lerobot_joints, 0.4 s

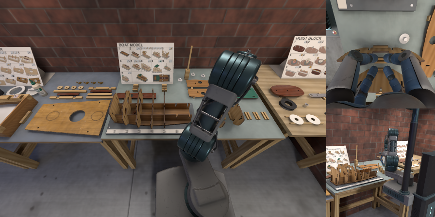R joints -13 50 12 108 0 60 8, 509 -175 85, 0 0 -100, 71 -70 0, 26, tips 0 -22 157, 23 0 157, 0 23 157, -23 0 157. Torso joints 579. Base. Head 0 52. Camera 15 164 664, 62 0 -78, 0 -100 0
{"j1.pos": -13.0, "j2.pos": 49.6, "j3.pos": 12.3, "j4.pos": 107.7, "j5.pos": -0.2, "j6.pos": 59.8, "j7.pos": 8.4, "grip.pos": 16, "thumb_x.pos": 0.0, "thumb_y.pos": -22.3, "thumb_z.pos": 157.2, "index_x.pos": 22.6, "index_y.pos": 0.0, "index_z.pos": 157.4, "middle_x.pos": 0.0, "middle_y.pos": 22.7, "middle_z.pos": 157.3, "ring_x.pos": -22.7, "ring_y.pos": 0.0, "ring_z.pos": 157.3, "t1.pos": 578.6, "forward.pos": 0.0, "left.pos": 0.0, "turn_left.pos": 0.0, "pan.pos": 0.0, "tilt.pos": 51.5}

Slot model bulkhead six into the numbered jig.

{"j1.pos": -16.3, "j2.pos": 53.8, "j3.pos": 21.1, "j4.pos": 111.1, "j5.pos": -0.2, "j6.pos": 47.6, "j7.pos": 7.4, "grip.pos": 16, "thumb_x.pos": 0.0, "thumb_y.pos": -22.3, "thumb_z.pos": 157.3, "index_x.pos": 22.1, "index_y.pos": 0.0, "index_z.pos": 157.7, "middle_x.pos": 0.0, "middle_y.pos": 22.1, "middle_z.pos": 157.8, "ring_x.pos": -22.1, "ring_y.pos": 0.0, "ring_z.pos": 157.9, "t1.pos": 579.0, "forward.pos": 0.0, "left.pos": 0.0, "turn_left.pos": 0.0, "pan.pos": 0.0, "tilt.pos": 51.5}
